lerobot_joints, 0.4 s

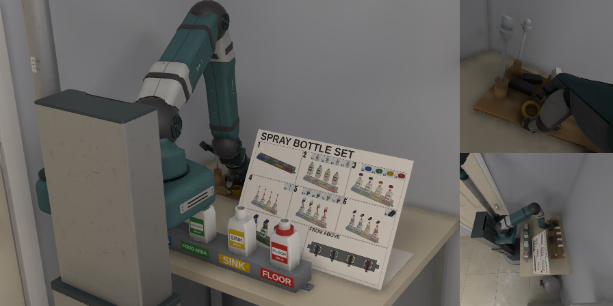R joints -14 57 116 -34 31, 562 158 25, 7 33 -94, 99 -17 1, 27, tips 15 14 125, 15 68 126, 6 43 74. Torso joints 743. Base. Camera -944 -948 889, 74 56 -38, 59 -81 -4
{"j1.pos": -14.2, "j2.pos": 56.7, "j3.pos": 116.0, "j4.pos": -34.4, "j5.pos": 30.6, "grip.pos": 28, "thumb_x.pos": 15.1, "thumb_y.pos": 13.9, "thumb_z.pos": 124.5, "index_x.pos": 15.4, "index_y.pos": 67.9, "index_z.pos": 126.0, "middle_x.pos": 6.2, "middle_y.pos": 43.2, "middle_z.pos": 73.8, "t1.pos": 743.2, "forward.pos": 0.0, "left.pos": 0.0, "turn_left.pos": 0.0}

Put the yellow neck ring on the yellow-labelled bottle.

{"j1.pos": -14.3, "j2.pos": 56.9, "j3.pos": 115.9, "j4.pos": -34.0, "j5.pos": 30.8, "grip.pos": 10, "thumb_x.pos": 16.1, "thumb_y.pos": 25.0, "thumb_z.pos": 123.5, "index_x.pos": 16.2, "index_y.pos": 58.9, "index_z.pos": 123.5, "middle_x.pos": 6.3, "middle_y.pos": 43.4, "middle_z.pos": 69.3, "t1.pos": 743.1, "forward.pos": 0.2, "left.pos": 0.0, "turn_left.pos": 0.0}
